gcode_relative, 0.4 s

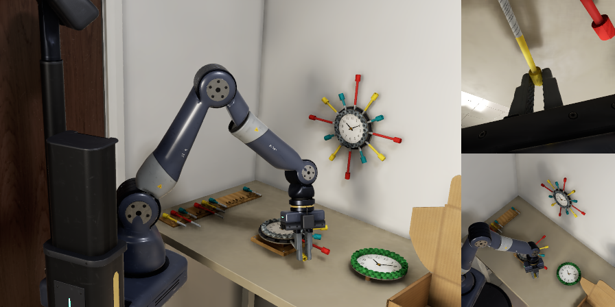R 247 -401 849, -25 -19 -95, 61 -79 -1, 14. Camera -1163 -767 1607, 88 37 -31, 40 -92 4

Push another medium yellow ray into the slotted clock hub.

G91 G1 X3.4 Y2.5 Z-1.8 A0.0 B0.0 C0.0 S9.6
